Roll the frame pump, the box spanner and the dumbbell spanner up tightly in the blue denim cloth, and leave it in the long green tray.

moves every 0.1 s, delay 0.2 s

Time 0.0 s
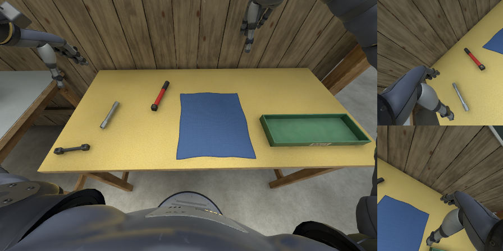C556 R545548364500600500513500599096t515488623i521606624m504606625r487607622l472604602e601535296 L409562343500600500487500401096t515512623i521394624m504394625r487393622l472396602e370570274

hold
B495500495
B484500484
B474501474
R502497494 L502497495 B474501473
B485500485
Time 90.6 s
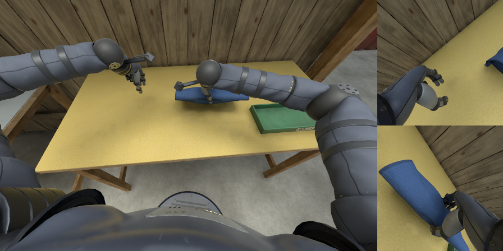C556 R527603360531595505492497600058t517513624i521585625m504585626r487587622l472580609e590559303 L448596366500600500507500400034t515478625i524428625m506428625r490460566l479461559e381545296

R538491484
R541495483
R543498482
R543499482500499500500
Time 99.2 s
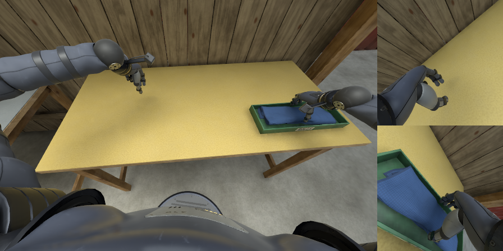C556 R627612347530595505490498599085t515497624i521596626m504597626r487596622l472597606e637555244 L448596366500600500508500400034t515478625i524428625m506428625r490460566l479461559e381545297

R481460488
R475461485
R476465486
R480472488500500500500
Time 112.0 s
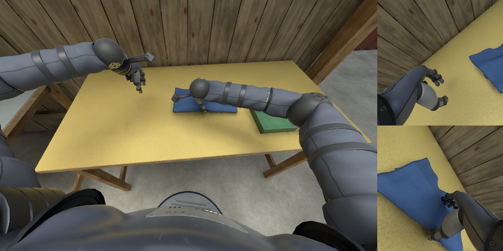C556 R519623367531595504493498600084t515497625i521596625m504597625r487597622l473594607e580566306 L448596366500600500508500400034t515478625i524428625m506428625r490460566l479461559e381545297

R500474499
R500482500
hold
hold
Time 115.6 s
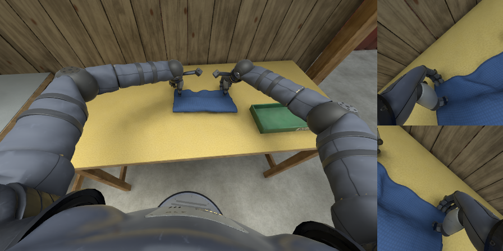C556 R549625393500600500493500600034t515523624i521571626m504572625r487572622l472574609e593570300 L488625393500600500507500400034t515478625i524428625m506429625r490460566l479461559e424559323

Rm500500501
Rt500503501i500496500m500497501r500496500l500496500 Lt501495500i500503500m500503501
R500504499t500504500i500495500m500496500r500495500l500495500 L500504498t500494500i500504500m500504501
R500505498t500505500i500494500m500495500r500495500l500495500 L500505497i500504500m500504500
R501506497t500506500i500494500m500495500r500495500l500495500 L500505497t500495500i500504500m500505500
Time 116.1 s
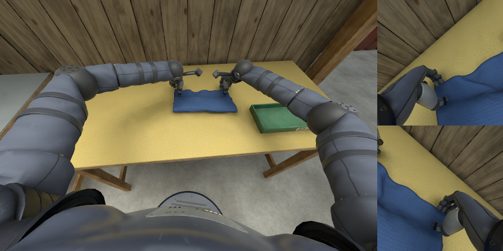C556 R548625393500600500493500600031t515523625i521569626m504570625r487570622l472572609e593570300 L488625393500600500507500400030t515476625i524430625m506430625r490460566l479461559e424559324

R501505497i500494500m500495500r500495500l500495500 L500505497t500495500i500504500m500504500
R501505497t501505500i500494500m500495500r500495500l500495500 L500505497i500504500m500504500
R501506497t501505500i500494500m500495500r500495500l500495500 L500505497t500496500i500504500m500504500
R501505497t501505500i500494500m500495500r500495500l500495500 L499505497t501496500i500504500m500504500
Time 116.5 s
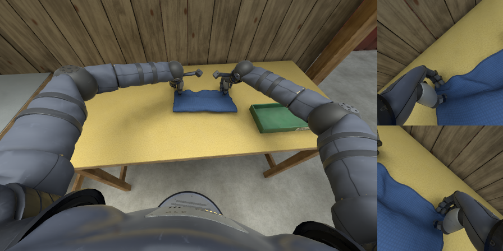C556 R548625392500600500493500600019t514529625i521562626m504564625r487564622l472565609e594570300 L488625391500600500507500400019t514469624i524435625m506436625r490460566l479461559e423559324

R501505497t500505500i500494500m500495501r500494500l500495500 L499505497t501496500i500504500m500504500
R501506497t500505499i500493499m500495500r500494500l500495500 L500505497t500496500i500505500m500504500
R501506497t501506500i500493499m500495500r500494500l500495500 L500505497t500496500i500505500m500504500
R501506496i500494499m500495500r500494500l501495500 L500505496t500496500i500505500m500504500
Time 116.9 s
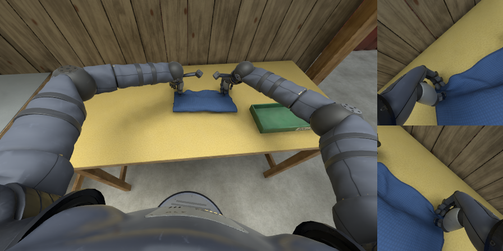C556 R548625390500600500493500600008t514534625i521555626m504557626r487557622l472559609e595570299 L488625390500600500507500400009t515464624i524440625m506441625r490460566l479461559e423559323

R501505496t501505500i500495499m500495500r500494500l501495500 Lt501496500i500505500m500504501
Rt501507500i500498500m500495500r500495500l500495500 L499505498t500496500i500505500m500504500
R501506499t500508499m500494499l500495500 L499505498t500495500i499506500m500505500
Rt502517494i498489496m501496498l500497500 Lt500494500i499507499m500505500
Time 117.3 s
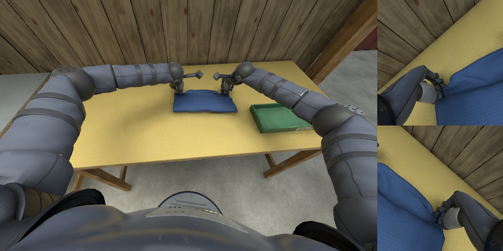C556 R548625389500600500493500600000t515537625i522551626m504552626r487549622l473553609e596570299 L488625389500600500507500400001t515461625i524445626m506445625r490460566l479461559e422559323

Rt504531486i497481492m501492496 Lt500493499i499507498m500506499
Rt506541477i497475487m501489493 Lt502484494i498510496m499508496r500500499l500500499
R501505499 L500505499t504469486i495515494m498514492r500500497l500500498
R501499498i496476488 L500500498t506459477i493520490m498519488l501500497
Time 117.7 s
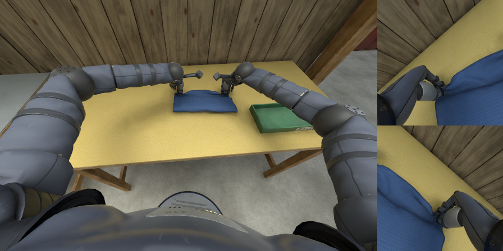C556 R549625389500600500493500600000t515538625i522551626m504550626r487547622l472549609e596570299 L488625389500600500507500400000t514460626i525449626m507447626r490460566l479461559e422559323

R502492497m503492496 L500492496r500500497l501499497
R501486496 L499486495r500500497
R500482494 L500482494r500500497l501499498
R500482494t505538479 L500483494501500500500r500500497l500500498
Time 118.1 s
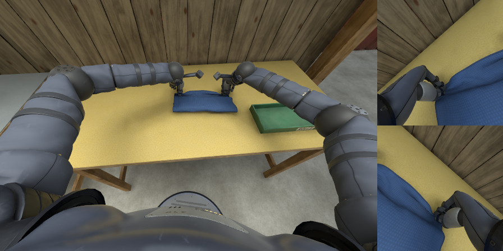C556 R549623387500600499493501600000t515540625i522551626m505549625r487547622l472549609e598568297 L488623387500600499507499400000t514458625i524450626m506447626r490460563l479460556e421557322

R501485496 L500485496r500500497l500500498
R501492498 L500492498l500500498
Lr500499498l500499498
Lr500499498
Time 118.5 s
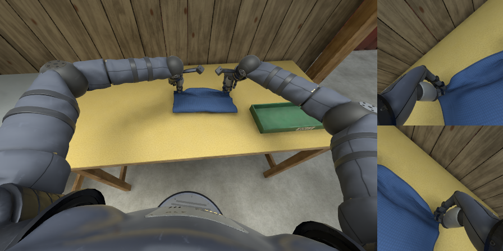C556 R549616385500600500493500600000t516540625i523551626m507549625r487547622l472549609e600566297 L488616385500600500507500400000t514458625i524450626m506447626r490460559l479460553e419555322

Ll500499499
R500500499 Lr499499499l500499499
R502503493 L499503493
R505506486 L498506485r500499499
R506505481 L498505480r500498499e491500497
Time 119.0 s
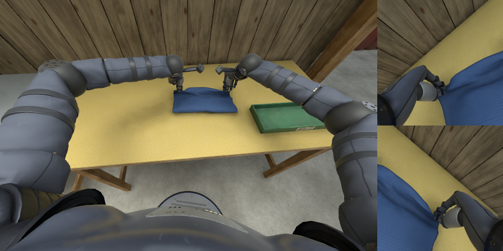C556 R549616385500600500493500600000t516540625i523551626m507549625r487547622l472549609e601566296 L488616385500600500507500400000t514458625i524450626m506447626r490459557l478458551e419555322

R505500479 L499500478e491495497
R504491478 L500491476
R503482478 L501482474
R502473480 L501473474
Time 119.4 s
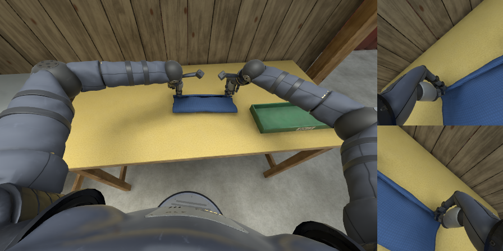C556 R551617376500600500493500600000t516540625i523551626m507549625r487547622l472549609e608566291 L488617376500600500507500400000t514458625i524450626m506447626r490457556l478458551e414553320

R502467481 L501467474
R502466478 L501466472
R503468474 L502469469e495482497
R504475467 L503476463e498484498
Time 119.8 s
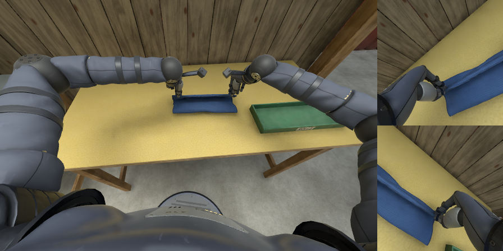C556 R552605367500600500493500600000t516540625i523551626m507549625r487547622l472549609e614560287 L488604364500600501507501400000t514458625i524450626m506447626r490457556l478458551e411547319

R504483460 L503483457e497488498
R504491456 L503492455e502495500
R504499455 L503500455e505499502
R503511457 L504510457e508503504
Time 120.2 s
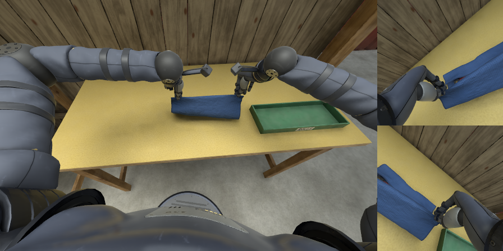C556 R553595352500600500493500600000t516540625i523551626m507549625r487547622l472549609e622557278 L489595347500600501507501400000t514458625i524450626m506447626r490457556l478458551e410543318

R503521460 L503520460e511508505
R504527464 L503526464
R503529468 L503529468
R502526472 L502526472
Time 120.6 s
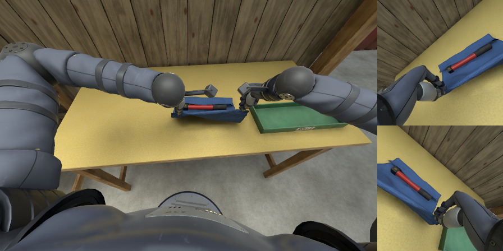C556 R555600333500600500493500600000t516540625i523551626m507549625r487547622l472549609e628559268 L491600328500600501507501400000t514458625i524450626m506447626r490457556l478458551e415546321

R502521477 L501521477
R501513486 L500512487
hold
L500500500
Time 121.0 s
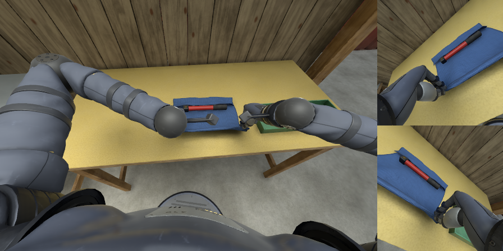C556 R556611322500600500493500600000t516540625i523551626m507549625r487547622l472549609e631563261 L491611317500600500507500400000t514458625i524450626m506447626r490457556l478458551e420552322

hold
hold
R500489505 L499490504
R500478511 L498478510
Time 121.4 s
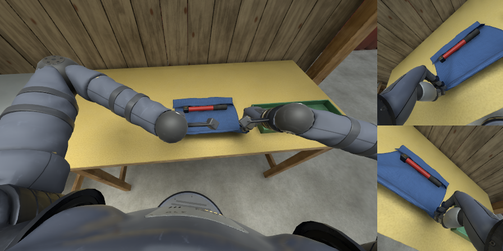C556 R556611321500600499493501600000t516540625i523551626m507549625r487547622l472549609e631563261 L492611317500600500507500400000t514458625i524450626m506447626r490457556l478458551e420552322

R499470516 L497470516e487477496
R499466521 L497466521
R499467526 L497467526
R498471531 L497470531
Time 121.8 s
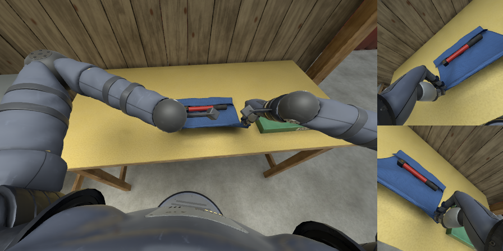C556 R555602327500600500493500600000t516540625i523551626m507549625r487547622l472549609e629559266 L491602322500600500507500400000t514458625i524450626m506447626r490457556l478458551e416545321

R498473535 L497473535
R498476536 L496476536
R497482536 L496481536
R497488537501500500500 L496487537
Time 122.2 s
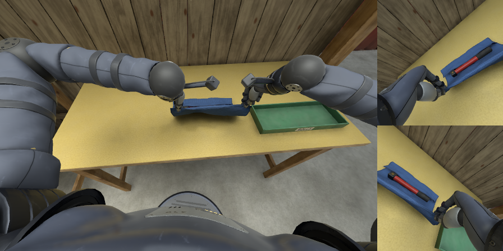C556 R554589341500600499493501600000t516540625i523551626m507549625r487547622l472549609e624554276 L490590336500600500507500400000t514458625i524450626m506447626r490457556l478458551e411540318

R498493537 L496493538e498497498
R498497536 L496496536e500498499
R499498531 L497497531e501500500
R499498525 L497498526
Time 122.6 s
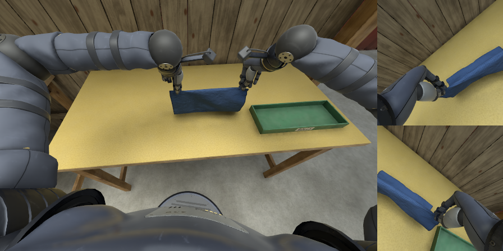C556 R553584357500600499493501600000t516540625i523551626m507549625r487547622l472549609e616553285 L489584352500600500507500400000t514458625i524450626m506447626r490457556l478458551e410538318

R500499515 L498499515
hold
R501501500
hold
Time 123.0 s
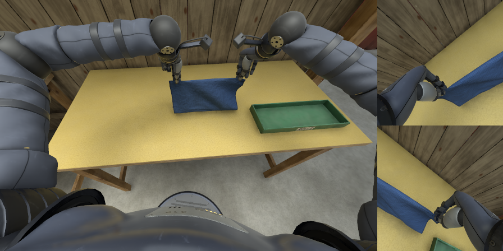C556 R552583366500600499493501600000t516540625i523551626m507549625r487547622l472549609e613552288 L488583361500600500507500400000t514458625i524450626m506447626r490457556l478458551e411538318

hold
hold
R499499511 L497504509
R497499522 L495508519
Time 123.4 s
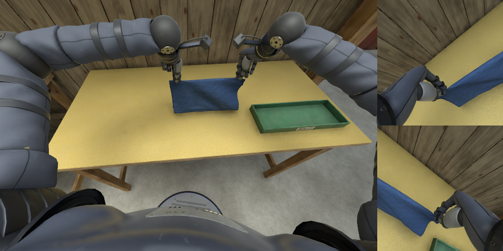C556 R552583366500600500493500600000t516540625i523551626m507549625r487547622l472549609e613552288 L488583361500600500507500400000t514458625i524450626m506447626r490457556l478458551e411538318

R496506531 L494513528
R496515536 L495518533
R498522536 L497521534
R499525534 L497524532e509511505
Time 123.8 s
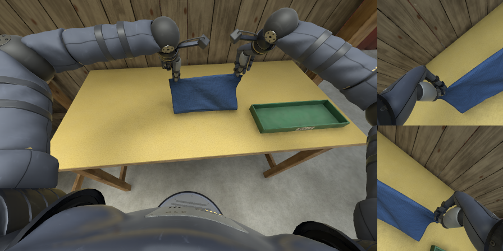C556 R551584376500600500493500600000t516540625i523551626m507549625r487547622l472549609e606553295 L487587370500600500507500400000t514458625i524450626m506447626r490457556l478458551e412542319

R499529531 L497527528e508510504
R499532527 L497530525
R499534523 L497532522
R500535519 L497533518
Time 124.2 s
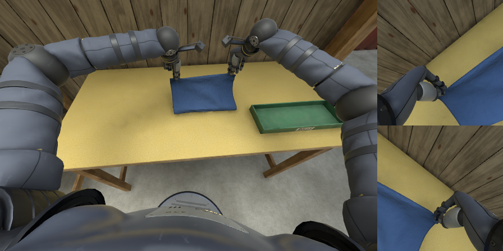C556 R550596391500600499493501600000t516540625i523551626m507549625r487547622l472549609e596557301 L486597383500600500507500400000t514458625i524450626m506447626r490457556l478458551e416547321

R500535514 L498533513
R500534510 L498532509
R501532506 L498530505
R501530502 L499528502e503511500
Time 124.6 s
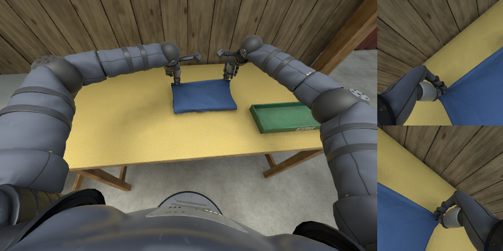C556 R549611398500600499493501600000t516540625i523551626m507549625r487547622l472549609e589564303 L485611390500600500507500400000t514458625i524450626m506447626r490457556l478458551e419555322

R502526497 L499525497e502509500
R502521494 L500520494e498508498
R502512495 L499512495
hold
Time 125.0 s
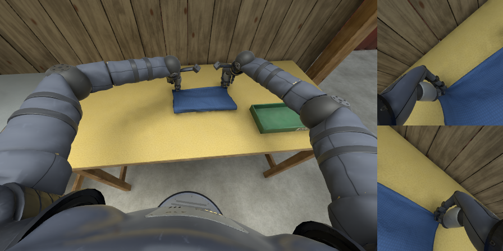C556 R549623398500600500493500600000t516540625i523551626m507549625r487547622l472549609e588569302 L485623390500600500507500400000t514458625i524450626m506447626r490457556l478458551e420559322

hold
Rt504538479i495476488
Rt502524490i497489496m497499499r499511502l497510502 Lt505472485i496511494m499512492r500501502l500501501
Rt499488502i499520503m498522503r497533504l495529503 Lt502496496i499494500m500496498r500504504l501502503
Rt499459501i502543501m500547501r500547500l499544497 Lt501517500i500486500m502483500r500502508l501502507
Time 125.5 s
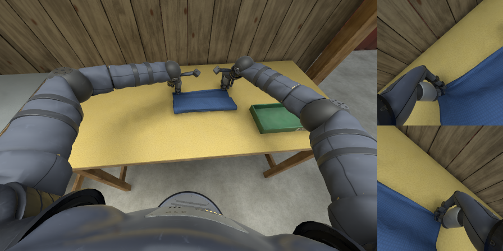C556 R549624398500600500493500600000t516540625i523551626m507549625r487548622l472549609e589569302 L485624390500600500507500400000t514458625i524450626m506447626r490457556l478458551e420560322

Rt499450499i499540499m499541500r501533498l503532495 Lt502521501i500480500m502481501r500501505l500501504
Rt500466497i498524497r503515497l503517495 Lt501521501i500483500m502486501r500500503l500500502
Ri498512497m498510498r502509498l503508497 Lt500508500i500491500m500495500r500500502l500500502
Rl501508497 Li500498500r500500502
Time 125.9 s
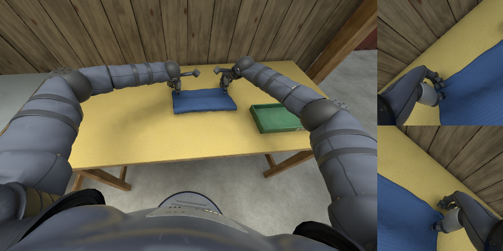C556 R550625398500600500493500600077t515501626i522592627m505593627r486593623l471590609e589569302 L485624390500600500507500400027t515474625i524433625m506430625r490460563l478461557e420560322

Ri500503499r500505499l501506497 Lm500501500r500500502
Rm500501500 Lt500499500l501500501
Lr500500501
R499494501 L500494501l500500501
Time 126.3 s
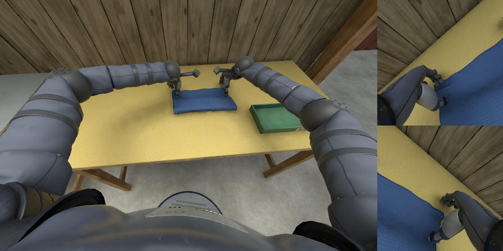C556 R550625398500600500493500600090t515494624i521599625m504599625r488600622l472599605e589569302 L485625390500600500507500400035t515478624i523428625m506428625r490460565l478461558e420560322

R499486502 L500486502
R500476502 L500476502
R500469501 L499469501
R495468496500500499500 L494467497
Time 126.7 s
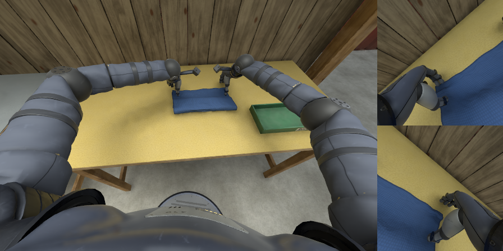C556 R549621398500600500493500600090t515494624i521599625m504599625r488600622l472600605e589567303 L485620390500600500507500400034t515478624i523428625m506429625r490460566l478461559e419557322

R489472489501500497500 L488469492e485482496
R482482481501500494500 L479476485
R476492475501500493500 L471483480
R472497472501500492500 L467488479
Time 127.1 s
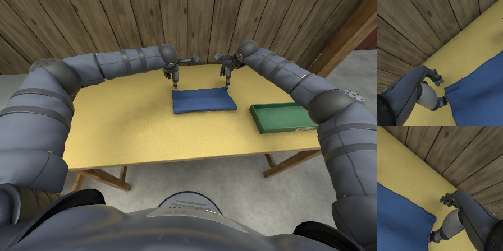C556 R546607395503600501493499600090t515494624i521599625m504599625r488600622l472600605e591561303 L481606388500600500507500400034t515478624i523428625m506429625r490460566l478461560e412550320

R471499472501500492500 L467490479
R471500471501500492500 L467491478
R472500471500500492500 L467491477
R472499471500500492500 L467490477e468494474
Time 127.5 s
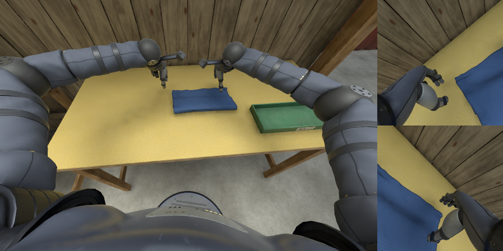C556 R535606383515599503493498600090t515494624i521599625m504599625r488600622l472600605e590559304 L467601379500600501507501400034t515478624i523428625m506429625r490460566l478461560e397548311

R472500472501500492500 L467490478e470493473
R475500475501500493500e483500506 L472491481
R481500480500500495500 L478494485
R490501489500500497500 L487497492
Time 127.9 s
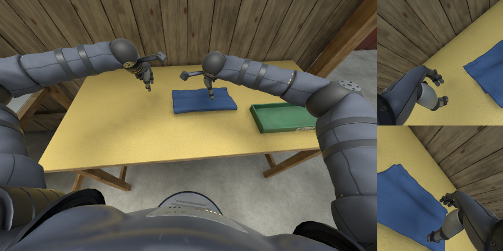C556 R523607371527596505493497600090t515494624i521599625m504599625r488600622l472600605e583558306 L452597369500600501507501400034t515478624i523428625m506429625r490460566l478461560e384547300

R497500497
hold
hold
R499509500t500502500i500499500m500499500r500498500l500499501
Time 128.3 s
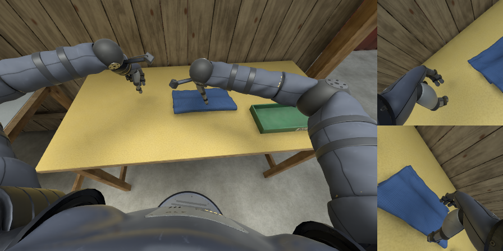C556 R519606366531595505493497600090t515494624i521599625m504599625r488600622l472600605e581558307 L447596366500600500507500400034t515478624i523428625m506429625r490460566l478461560e381547297

R498519500
R499526500
R500528500m500499500
R500525499
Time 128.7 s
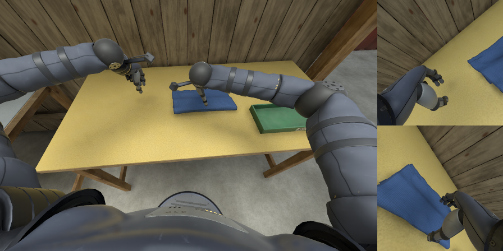C556 R518612367531595505493497600088t516496624i521598625m504599625r488598622l472598605e580561307 L448596366500600500507500400034t515478624i523428625m506429625r490460566l478461560e381547297

R499519499
R499517500
R500515500
R501509500
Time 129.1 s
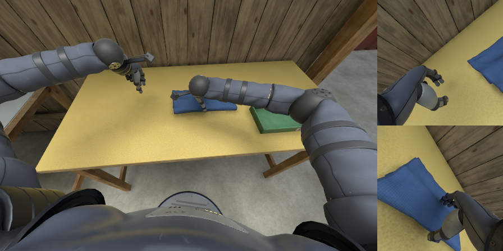C556 R518622367531595505493497600087t516496624i521598625m504598625r488598622l473598606e579566307 L448596366500600500507500400034t515478624i523428625m506429625r490460566l478461560e381547297

hold
R500500500
hold
Rt499506500i500494500m500496500r500496500l500496502
Rt499514500i500487500m500488500r500489500l500489503
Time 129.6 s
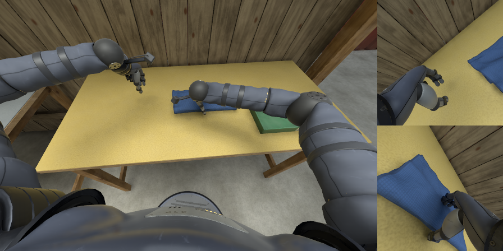C556 R518625367531595505493497600087t516496624i521598625m504598625r488598622l473598606e579567306 L448596366500600500507500400034t515478624i523428625m506429625r490460566l478461560e381547297

Rt500514500i500487500m500488500r500489500l500489503
R500500499t500513500i500487500m500488500r500489500l500489501
Rt500508501i500487501m500488500r500488500l500487500
Rt500501500i500499500m500488499r500488500l500488500
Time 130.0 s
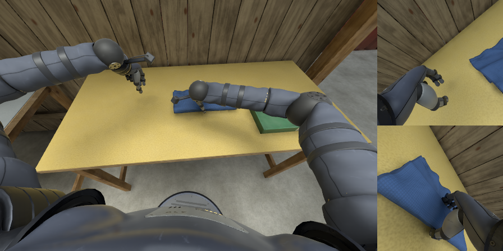C556 R518625366531595505493497600067t515505624i521587625m504587626r488587622l473585609e579567306 L448596366500600500507500400034t515478624i523428625m506429625r490460566l478461560e381547297

Rt500508500i500498500m500500499r500496500l500503500
Rt500520500i500495500m500500499r500498499
Rt501529498i500489499m501497499r500497499
Rt501529497i500488499r500497499
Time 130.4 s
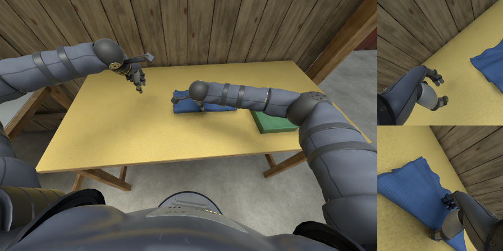C556 R518625366531595505493497600067t515503624i520585625m504585625r487583622l472581609e579567306 L448596366500600500507500400034t515478624i523428625m506429625r490460566l478461560e381547297

hold
Rt501528497i500487499m500494499l500499500
Rr500497500
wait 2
R501500500
